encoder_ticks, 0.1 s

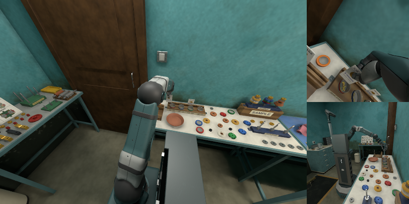R joints 100 34 84 19 -11, -45 -676 946, -13 -9 -99, -1 -100 9, 0, tips 16 40 123, 21 52 125, 4 51 125. Torso joints 534. Base. Head -79 39. Camera -44 89 1497, 14 -76 -63, -98 -19 0
3181,2437,3003,2264,1922,0,16,40,123,21,52,125,4,51,125,534,0,0,2048,1145,2495

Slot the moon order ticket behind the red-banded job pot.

3193,2533,2850,2309,1904,0,16,48,120,20,47,123,4,48,124,534,0,0,2048,1146,2495
